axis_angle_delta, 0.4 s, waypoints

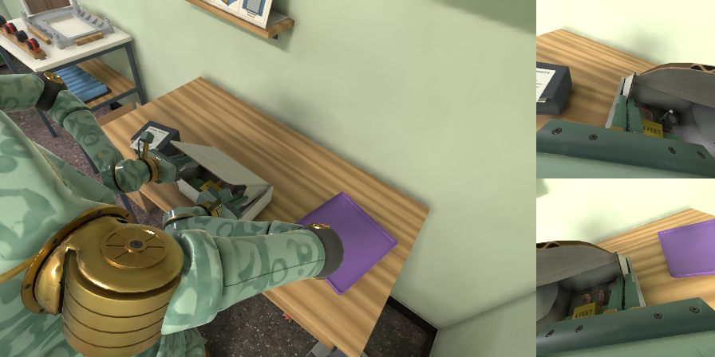R 427 -165 137, 90 -17 -41, -22 -97 -8, 2. L 458 52 137, 90 -10 -42, -7 -99 8, 2. Base. Camera 31 -388 779, 59 24 -77, 49 -87 11

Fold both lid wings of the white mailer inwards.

right position: -0.1 0.2 -0.2; rotation: -0.65 -0.59 0.48 1.4; gripper: 1.8
left position: -0.1 -0.2 -0.2; rotation: 0.72 -0.58 -0.37 1.3; gripper: 0.0
base: 0.0 0.0 0.0
